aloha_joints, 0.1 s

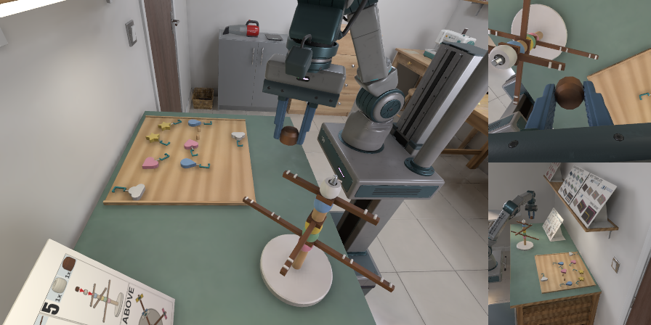R joints -8 35 59 73 150 -87 -6, 465 368 369, 1 0 -100, 93 -36 1, 31. Torso joints 543. Base. Camera 587 721 597, -10 -76 -64, -99 6 8
[-0.132, 0.607, 1.033, 1.277, 2.623, -1.521, -0.103, 0.28, 0.543, 0.000, 0.000, 0.000]

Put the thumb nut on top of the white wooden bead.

[-0.233, 0.586, 1.042, 1.244, 2.643, -1.564, 0.207, 0.00, 0.543, 0.000, 0.000, 0.000]
